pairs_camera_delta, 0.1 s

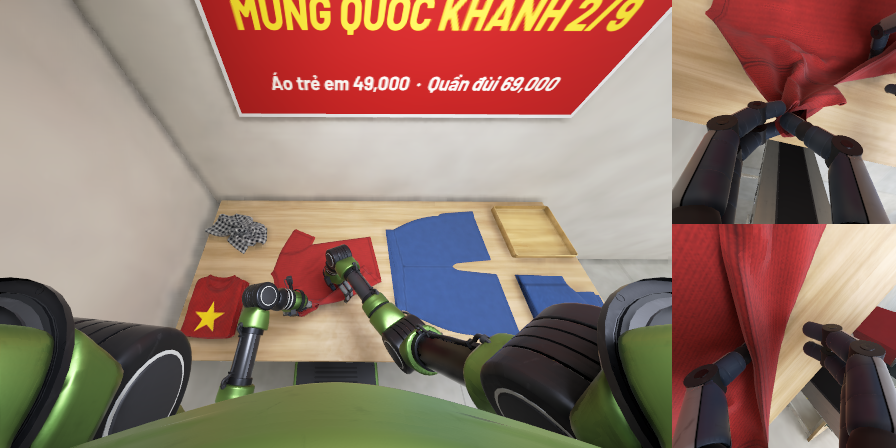R 26 299 937, 30 85 43, 71 10 -70, 39, tips 0 -29 145, 12 27 147, -12 28 147. L -134 306 802, 0 54 84, 98 -15 10, 0, tips 0 5 141, 12 -7 144, -12 -6 144. Base. Head 0 57. Camera 1788, 0 -54 -84

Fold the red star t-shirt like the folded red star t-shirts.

R: position x=+15 y=-7 z=+4 rotation rx=+0.0 ry=-0.2 rz=+0.1 grip=+1 thumb thumb_x=+0 thumb_y=+0 thumb_z=+0 index index_x=+0 index_y=+0 index_z=+0 middle middle_x=+0 middle_y=+1 middle_z=+0 | L: position x=+0 y=+0 z=+0 thumb thumb_x=+0 thumb_y=-20 thumb_z=-12 index index_x=+0 index_y=+19 index_z=-9 middle middle_x=+0 middle_y=+18 middle_z=-10 | base forward=+0 left=+0 turn_left=+0.0
